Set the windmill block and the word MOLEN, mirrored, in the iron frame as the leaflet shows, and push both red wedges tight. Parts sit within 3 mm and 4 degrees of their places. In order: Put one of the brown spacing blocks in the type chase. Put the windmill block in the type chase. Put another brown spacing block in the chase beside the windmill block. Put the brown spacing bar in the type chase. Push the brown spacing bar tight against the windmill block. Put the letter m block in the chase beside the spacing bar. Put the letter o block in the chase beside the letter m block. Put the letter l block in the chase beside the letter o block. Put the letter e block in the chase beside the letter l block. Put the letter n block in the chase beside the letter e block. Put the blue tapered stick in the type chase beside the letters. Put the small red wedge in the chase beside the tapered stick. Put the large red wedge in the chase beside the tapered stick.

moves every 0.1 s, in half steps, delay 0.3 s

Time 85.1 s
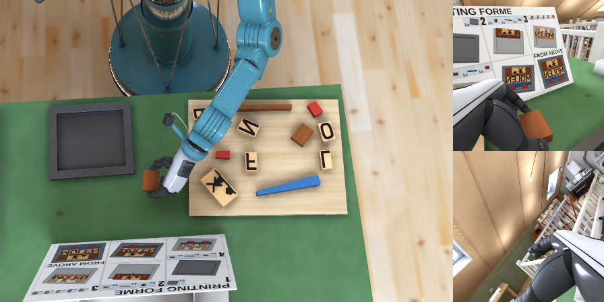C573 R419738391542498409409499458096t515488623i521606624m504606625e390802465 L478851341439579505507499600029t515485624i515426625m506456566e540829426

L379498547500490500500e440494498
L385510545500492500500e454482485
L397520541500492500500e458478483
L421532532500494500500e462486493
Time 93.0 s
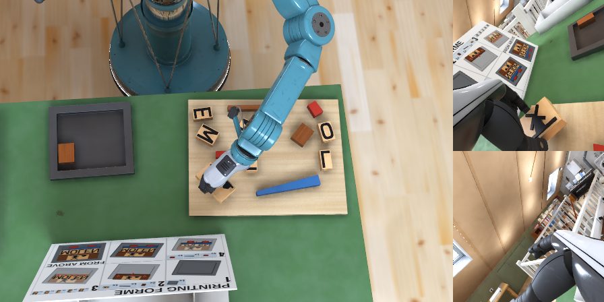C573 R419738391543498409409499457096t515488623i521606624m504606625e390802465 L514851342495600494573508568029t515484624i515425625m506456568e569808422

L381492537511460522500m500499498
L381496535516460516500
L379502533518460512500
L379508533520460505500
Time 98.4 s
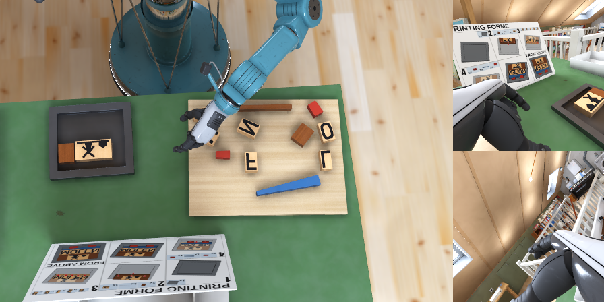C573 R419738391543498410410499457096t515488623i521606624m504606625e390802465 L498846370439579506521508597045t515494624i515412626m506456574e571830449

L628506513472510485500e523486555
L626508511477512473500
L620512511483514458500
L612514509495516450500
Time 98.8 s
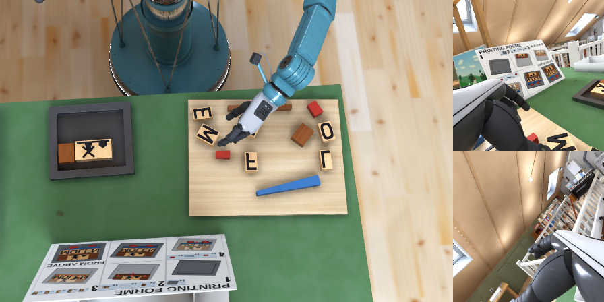C573 R419738391543498410410499457096t515488623i521606624m504606625e390802465 L525846372442581491529530591045t515494624i515412626m506456574e583825465

L604516509505514446500
L592520506513514448500
L576526504517512454500
L556534503517510466500
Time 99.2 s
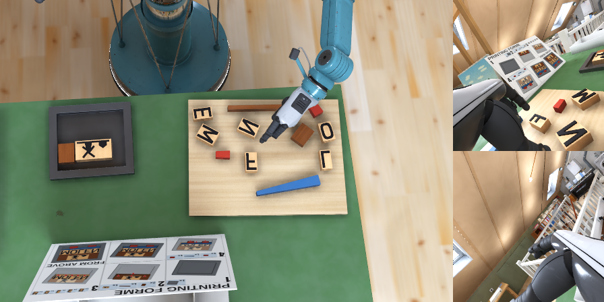C573 R419738391543498410410499457096t515488623i521606624m504606625e390802465 L552848374464592485546532583045t515494624i515412626m506456574e589819471

L538540501513506478500
L520528499508502488500
hold
hold
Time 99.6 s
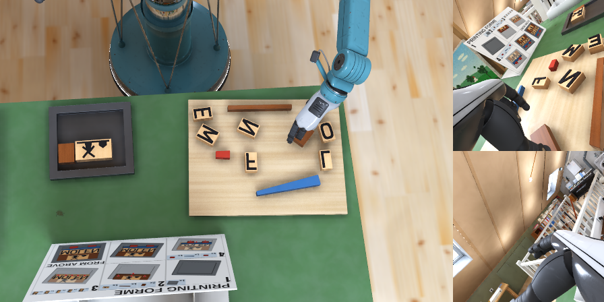C573 R419738391542498409409499458096t515488623i521606624m504606625e390802465 L569853376492600495559508580045t515494624i515412626m506456574e595809466

hold
L500502500500502500500t500494500i500504500
L500506498
L500522498i500504500
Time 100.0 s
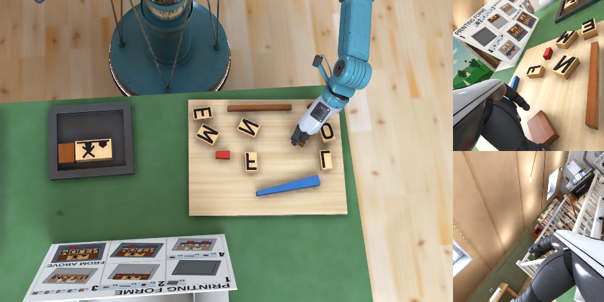C573 R419738391542498409409499458096t515488623i521606624m504606625e390802465 L573857376500600500561500579045t515494624i515412626m506456574e595808464

L500534500498500500500t500496500i500504500
L500530500t500497500i500504500
L500514500t500497500i500505500
L500504500t500497500i500505500
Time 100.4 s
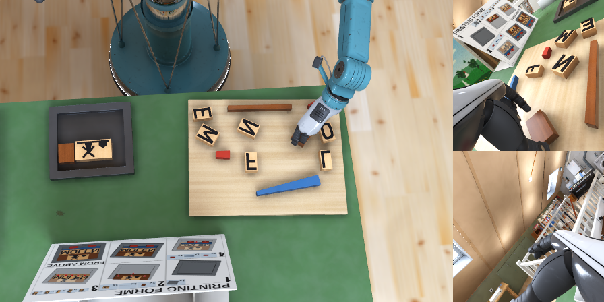C573 R419738391542498409409499458096t515488623i521606624m504606625e390802465 L573859376500600500562500579038t515489624i515416626m506456574e595808464

Lt500496500i500505500
Li500502500
Lt500498500i500504500
Lt501493500i501509499m500500498
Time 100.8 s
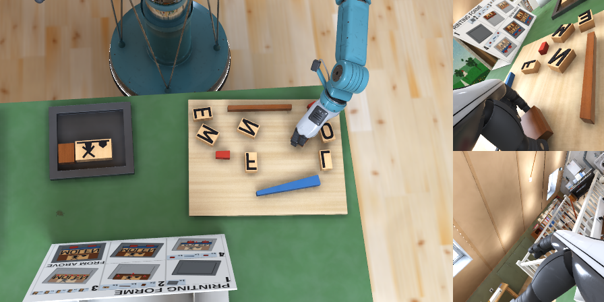C573 R419738391542498409409499458096t515488623i521606624m504606625e390802465 L573863376500600499562500579031t515485624i515422626m506456574e594810464

Lt501488499i501513498m500500497
L500496500t501487498m500500497
L500476500t501485497i501514497m500500497
L496452500t501485498m500500497
L478440501490496504500m500500497e508490516
L456442499478492509500t501486498m500500497
L432456500468486517500
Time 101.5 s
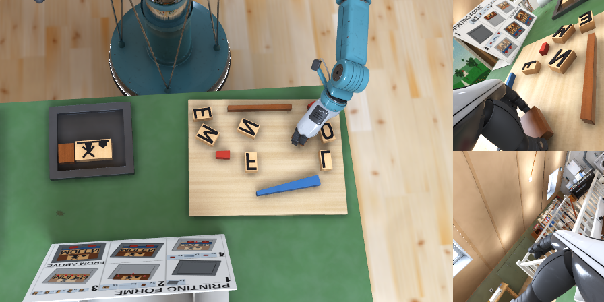C573 R419738391542498409409499458096t515488623i521606624m504606625e390802465 L573862376500600500562500579029t515484624i515424626m506456571e594809464

L410468498465482523500m500500497
L396478497467482529500
L388482495473482533500m500500497
L384488493485482532500e434576508
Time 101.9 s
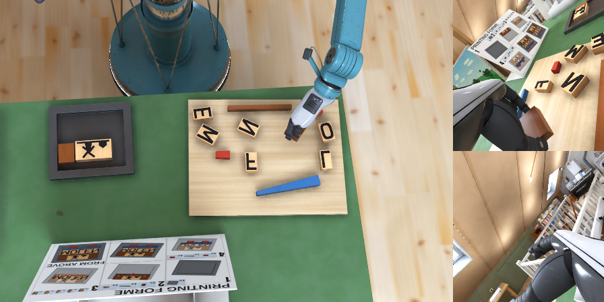C573 R419738391542498409409499458096t515488623i521606624m504606625e390802465 L564850375494599485556516581029t515484624i515424625m506456567e594811470

L384490491497484530500e424576488
L384494489507484526500e415570470
L384496489515484522500e409564458
L382498489517484520500
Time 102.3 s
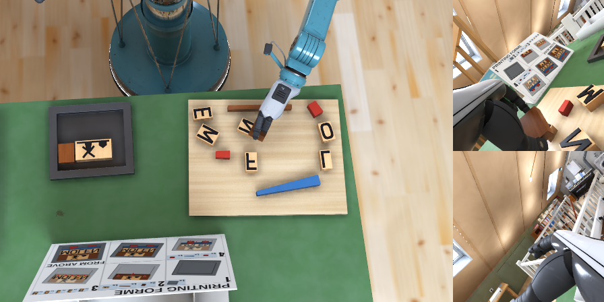C573 R419738391542498409409499458096t515488623i521606624m504606625e390802465 L540846373477591465538542582029t515484624i515424625m506456564e583826476

L382500489518484518500
L384504489518484516500
L384506489520484511500
L382508489524484501500e388512443
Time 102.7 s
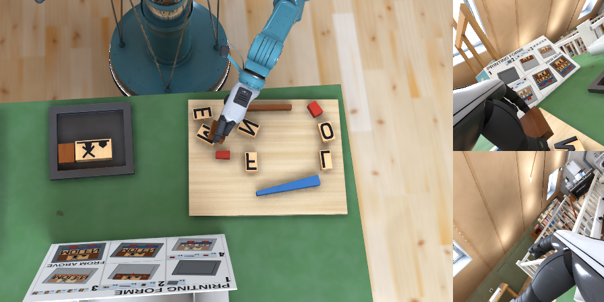C573 R419738391542498409409499458096t515488623i521606624m504606625e390802465 L517844371467589468523540589029t515484624i515424625m507456563e564840468

L378510489528484491500e414490418
L380514487529484477500e429468394
L386518487529482467500e425452386
L400520489523482461500e419444400
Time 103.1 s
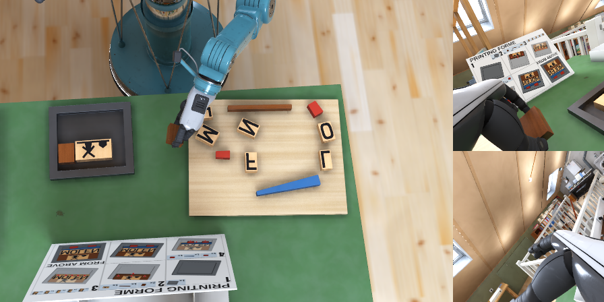C573 R419738391542498409409499458096t515488623i521606624m504606625e390802465 L489846369462590479507526596029t515484624i515424625m507456563e540846457

L416524492517486464500e424442422
L440532496511490472500e445454449
L462538497505494480500e465470471
L482526498e486486486
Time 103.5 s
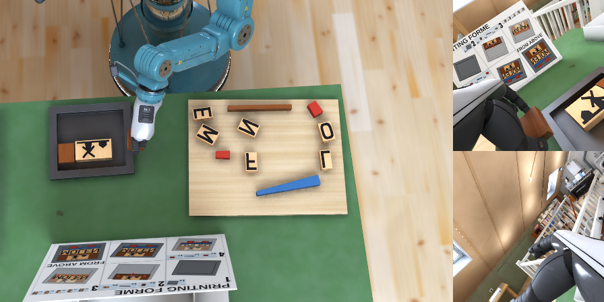C573 R419738391542498409409499458096t515488623i521606624m504606625e390802465 L465850367484599494497505600029t515484624i515424625m507456563e523837435

L494510500502500498500
hold
Lt500486498m500499499
L498500500
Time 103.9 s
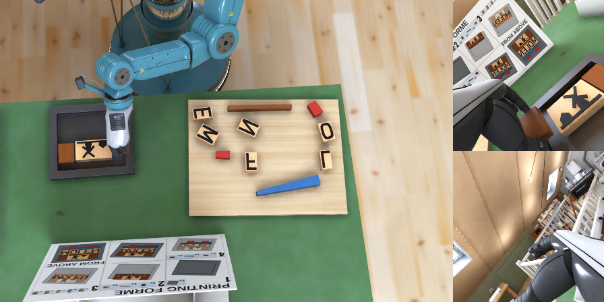C573 R419738391542498409409499458096t515488623i521606624m504606625e390802465 L456857366501600499492501600029t515484624i515424625m507456563e515830427

L498504498500502502500
L498510498
L500518498500502502500
L500520500
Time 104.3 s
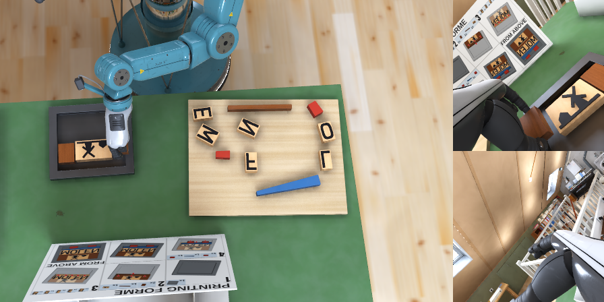C573 R419738391542498409409499458096t515488623i521606624m504606625e390802465 L456857366501600500492500600029t515484624i515424625m506455562e514830427

L496516500
L492508500
L488502498
L488498498
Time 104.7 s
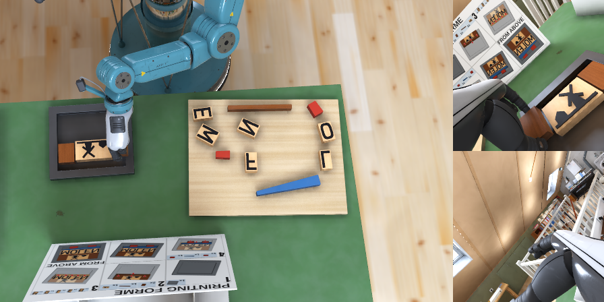C573 R419738391542498409409499458096t515488623i521606624m504606625e390802465 L456860366499600500493500600029t515484624i515424625m506455562e515831428

L490498498
L492500500
L494502500
L496504500
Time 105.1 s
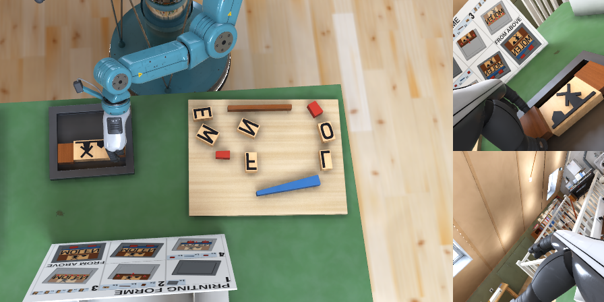C573 R419738391542498409409499458096t515488623i521606624m504606625e390802465 L454861366499600500493500600029t515484624i515424625m506455562e513830428

L496510500
L498516500
L498518502
L500516502
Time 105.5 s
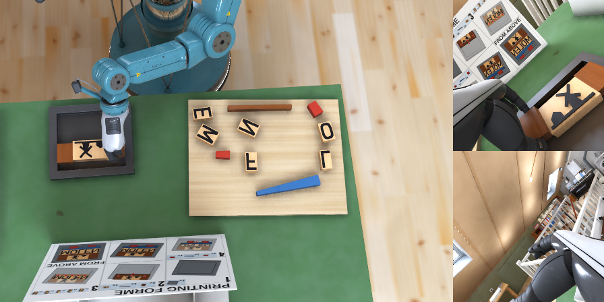C573 R419738391542498409409499458096t515488623i521606624m504606625e390802465 L453861366500600500493500600029t514484624i515424625m506455562e513830428

L500516502500500500500
L500510500
hold
hold
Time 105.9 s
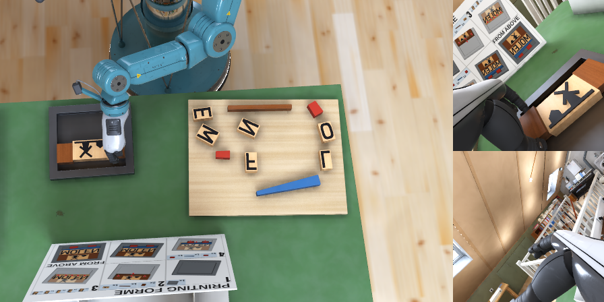C573 R419738391542498409409499458096t515488623i521606624m504606625e390802465 L453864366500600500493500600029t514484624i515424625m506455562e513831429

hold
Lt501489499i501510499
Lt500496500i500504500
Lt500501500i500499500
Lt500501500i500499500
Lt500502500i500498500
L500494500t500502500i500498500
L500474500t500505500i500495500m500501502
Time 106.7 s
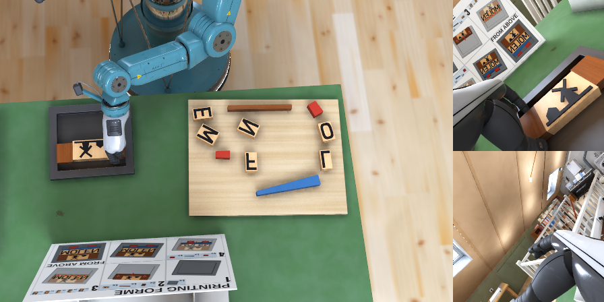C573 R419738391542498409409499458096t515488623i521606624m504606625e390802465 L453866366499600500493500600030t514484625i514423625m506455562e513831429

L500458500t501504500m500501506
L502468500
Li501498500m500500506
Lm500500506
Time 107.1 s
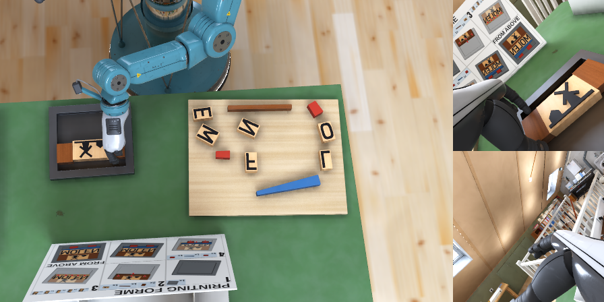C573 R419738391542498409409499458096t515488623i521606624m504606625e390802465 L453862366499600500493500600036t514489625i514419625m506456563e513831429

Lm500500505
L502496502500500502500t500497500i500503500m500500504
L518476504504500514500t500491500i500509500e538498485
L540456509511500528500t500489500i500512500e568502484
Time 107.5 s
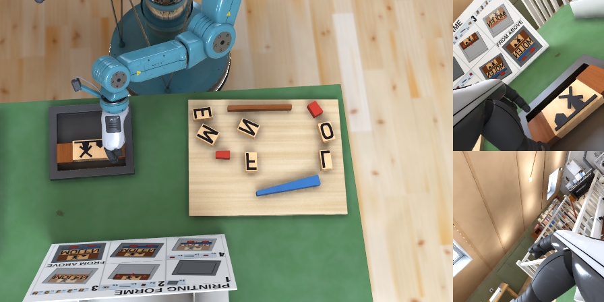C573 R419738391542498409409499458096t515488623i521606624m504606625e390802465 L454859366499600500493500600039t515490625i515416625m506456572e513830428

L564456514515500542500t500490500i500512500e590518508
L583468522515502550500t500492500i500505500
L603476527513502552500t500497500i500504500
L619480533507500546500i500501500
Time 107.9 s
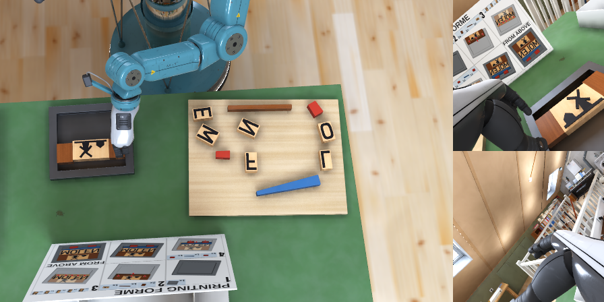C573 R419738391543498410409499457096t515488623i521606624m504606625e390802465 L458853367485599504493495600025t515482625i515426625m506456574e520830426

L627482537499498532500t500497499i500506499m500500499
L627486539492498518500t500498500i500501500m499500500
L625492539488498508500
L623498541488498504500
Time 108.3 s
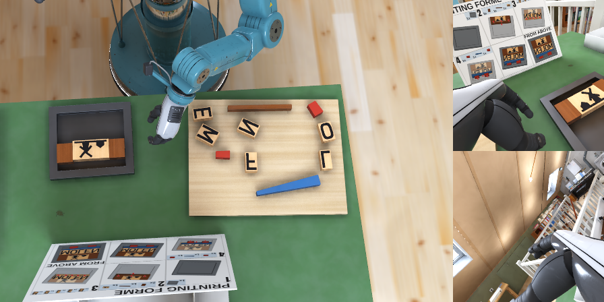C573 R419738391543498410410499457096t515488623i521606624m504606625e390802465 L480848374453587511497486599018t515477625i515431625m507456574e544837437

L623502541486498502500
L623506539486498500500
L623510539488498500500m501500500
L621516539490498502500
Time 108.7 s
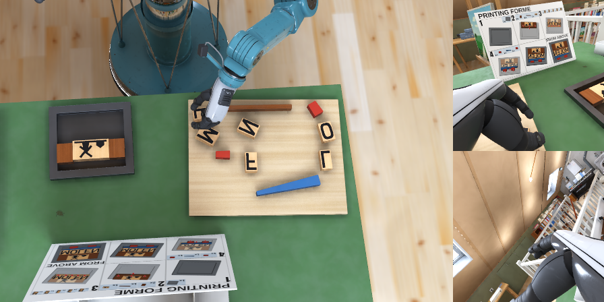C573 R419738391543498410410499457096t515488623i521606624m504606625e390802465 L503846381447585503496494600016t515475625i516432625m506456574e567836457

L615526535496500506500e522472591
L601536529502502512500
L573544520506502512500
L546546511506502510500
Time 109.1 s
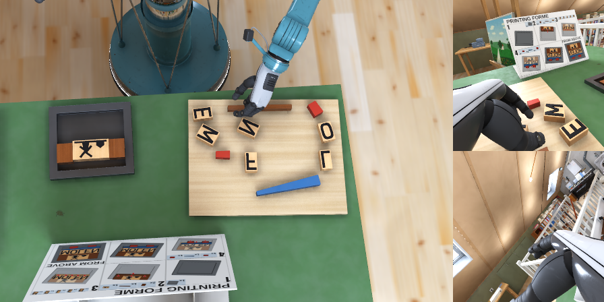C573 R419738391543498410410499457096t515488623i521606624m504606625e390802465 L532848390445584494495504600016t515475625i516432625m507456574e579829481

L522530505
L506512502
hold
hold
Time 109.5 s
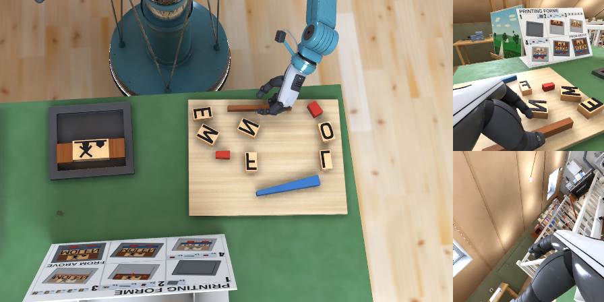C573 R419738391543498409409499457096t515488623i521606624m504606625e390802465 L546857394439579498497500600016t515475625i516432625m507456574e581826491

L498502500t500496500i500503500
L500508498t500494500i500505500
L500524498t500494500i500505500
L500534500500500502500t500495500i500505500
L500528500t500495500i500505500
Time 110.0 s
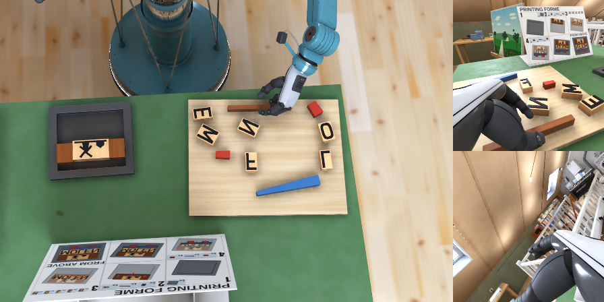C573 R419738391542498409409499458096t515488623i521606624m504606625e390802465 L546857394439579498497500600015t515474625i516432626m507456574e581826491

L500514500t500495500i500506500
Lt500495500i501506500
Lt500494500i500503500
Lt500496498i501504498
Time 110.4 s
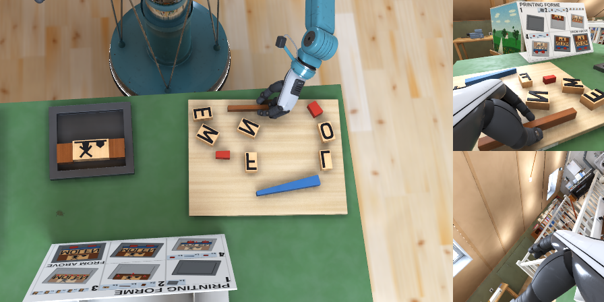C573 R419738391542498409409499458096t515488623i521606624m504606625e390802465 L546863394438579498497500600005t515467625i516439626m507456574e579828491

Lt500492497i501508497m500500497
Lt501489496i502512496
Lm500500497
L500496500m500500497
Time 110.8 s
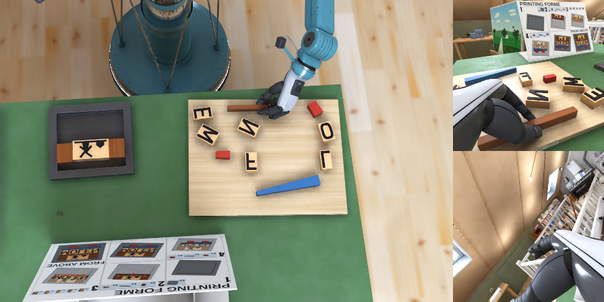C573 R419738391542498409409499458096t515488623i521606624m504606625e390802465 L546863394438579498497500600001t515465625i516441626m507456574e579828491

L500474500m500500497
L496450500m500500497
L478440497498500498500
L452440493498502496500m500500497
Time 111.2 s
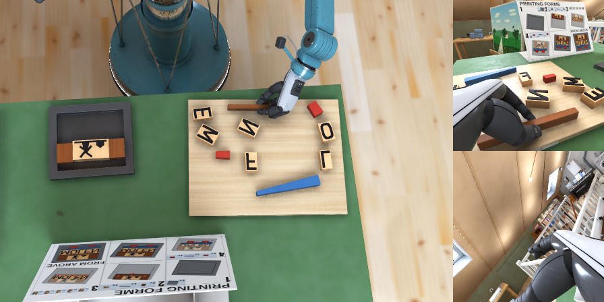C573 R419738391542498409409499458096t515488623i521606624m504606625e390802465 L546863394438579498497500600000t515464625i516442626m507456571e579828491

L420452490498504496500
L396464487498506496500m500500497
L384476485498508498500
L382482485502510500500m500500497
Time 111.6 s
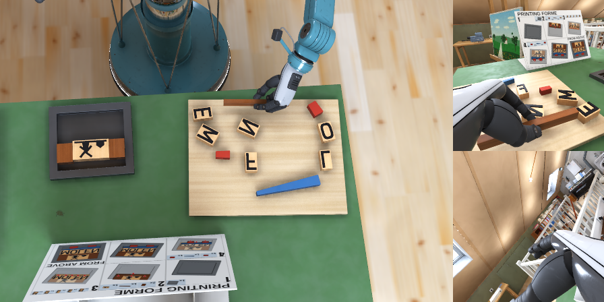C573 R419738391542498409409499458096t515488623i521606624m504606625e390802465 L543853394439579497497501600000t515464625i516442626m507456568e582826489

L380488485504510500500e462532417
L380492483506510500500e450532411
L380494483506510502500e440528412
L380496483506512502500e430526418
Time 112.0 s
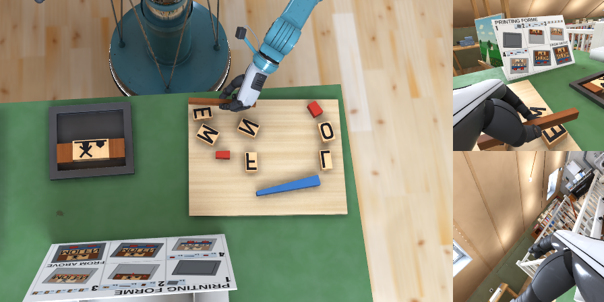C573 R419738391542498409409499458096t515488623i521606624m504606625e390802465 L517846391441581501503501600000t515464625i516442626m507456564e579830476

L380502485506512502500
L380504485506510502500
L380508485504508502500
L380510485502508502500
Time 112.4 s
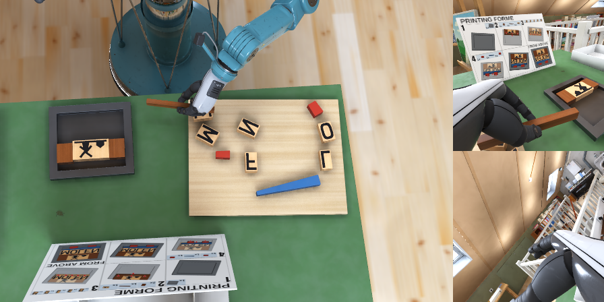C573 R419738391542498409409499458096t515488623i521606624m504606625e390802465 L492845387441580509510497599000t515464625i516442626m507456563e566837458

L380514485500508504500
L384520485496506504500
L392528489494504504500
L406534491492504504500
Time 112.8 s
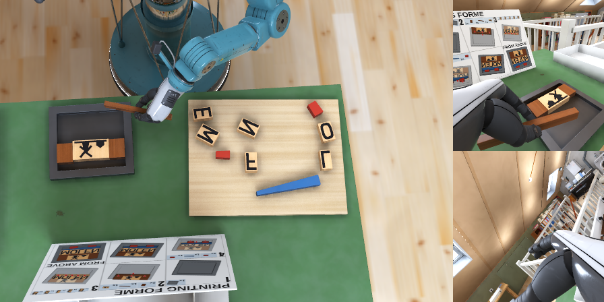C573 R419738391542498409409499458096t515488623i521606624m504606625e390802465 L466846384441579516517493598000t515464625i516442626m507456563e547840445

L434542494492502502500e460502501
L460544497494500502500e490498496
L482532498e504498496
hold
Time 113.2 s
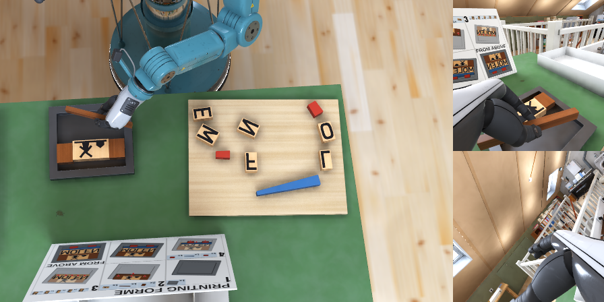C573 R419738391542498409409499458096t515488623i521606624m504606625e390802465 L442852381440579516522497598000t515464625i516442626m507456563e529841441

hold
hold
L504506500
L504512502
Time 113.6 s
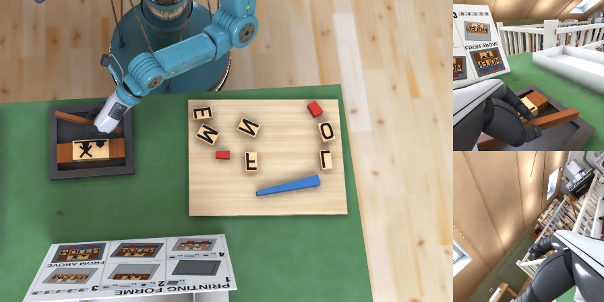C573 R419738391542498409409499458096t515488623i521606624m504606625e390802465 L437858381440579514522500598000t515464625i516442626m507456563e528840440

L504518502500498500500
L502524502
L500524500
L500520500500498500500
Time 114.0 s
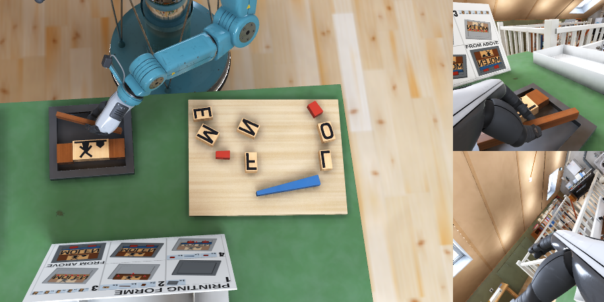C573 R419738391542498409409499458096t515488623i521606624m504606625e390802465 L437859381440579513522500598000t515464625i516442626m507456563e529841441

L500514498502484500500t503489496m500499500e496504510
L500508496500470500500e490506514
L500504496500466500500e486508516
L502504496500468500500e484506514
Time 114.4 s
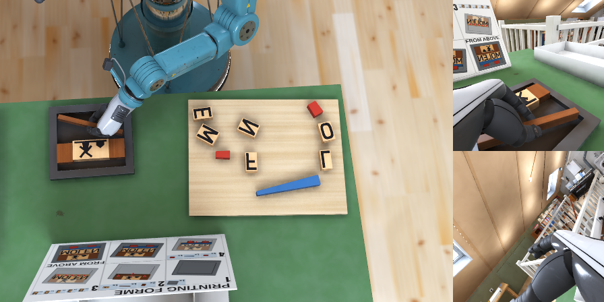C573 R419738391542498409409499458096t515488623i521606624m504606625e390802465 L438864381440579513520500598000t515464625i516442626m507456563e529841443

L502504496500472500500e486504510
L502504498500478500500
L502504500e498500500
L502504500e508496490
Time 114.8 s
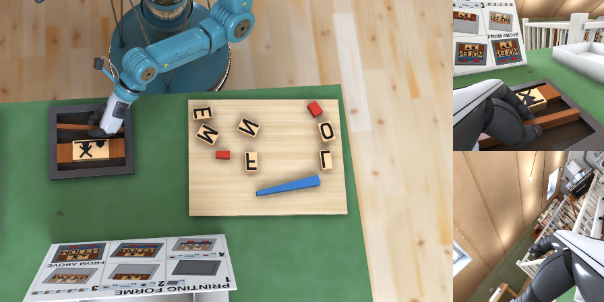C573 R419738391542498409409499458096t515488623i521606624m504606625e390802465 L438865379438578498495499600000t516464624i516442626m507455563e526843446

Le508496490
Lt500490497
hold
hold
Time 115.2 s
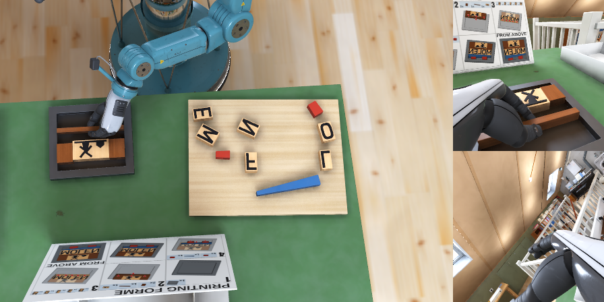C573 R419738391542498409409499458096t515488623i521606624m504606625e390802465 L438866379438578493488499599000t517464624i516442626m507455563e525843446

Lt500492498i501509497
L500500500t500497499i500503499e508496490
Lt500501500i500499500e512494484
L502502500t500501500i500499500
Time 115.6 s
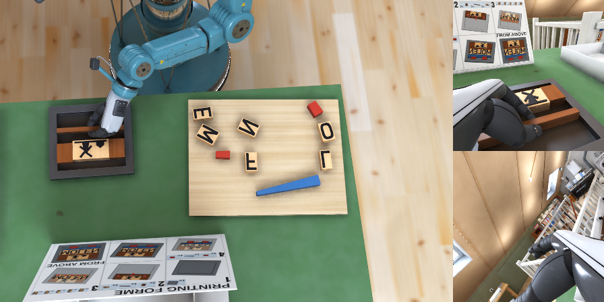C573 R419738391542498409409499458096t515488623i521606624m504606625e390802465 L438866379438578493488499599001t516464624i516442626m507455563e526843445

L500500500t500502500i500498500
L498496502498500498500t500502500i500498500e502498496
L498494502484498490500t500505500i500494500m500500502e498500500
L498492504470498483500t499508500i499492500m500499504
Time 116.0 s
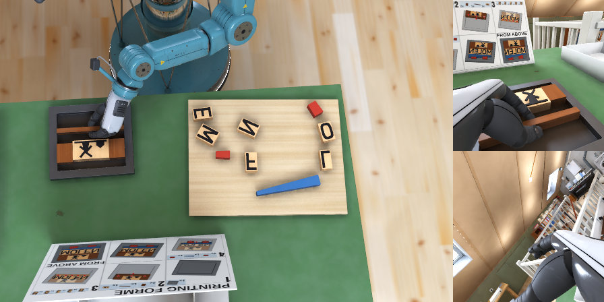C573 R419738391542498409409499458096t515488623i521606624m504606625e390802465 L438866379438578493488499599003t516466624i516440626m507455563e527842443

L494492506463498479500m499501507e490504510
L494492506461496479500m499501504e494498498
L496494506461494479500m500502505e492498498
L498494506463494479500m500501504
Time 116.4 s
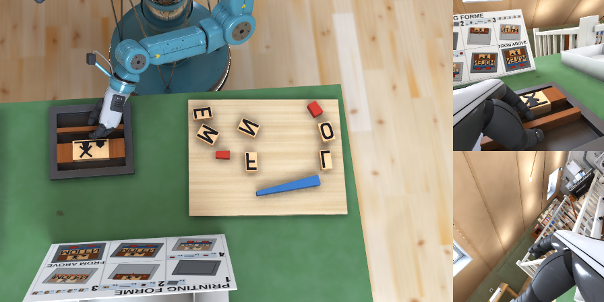C573 R419738391542498409409499458096t515488623i521606624m504606625e390802465 L438865379444581484488511599011t516471624i516435626m507455565e527842444

L496496508463492479500
L496496506465492481500m500500502
L498498492478494489500m500499502
L501500474
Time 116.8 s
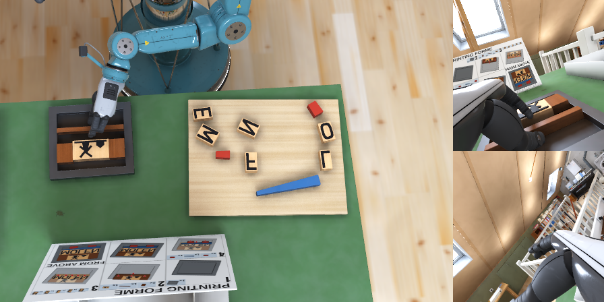C573 R419738391542498409409499458096t515488623i521606624m504606625e390802465 L438863379460580456489543589015t515475624i515431626m506457572e525842444

L503502464498500500500
L503500462
L503500464
L503500468
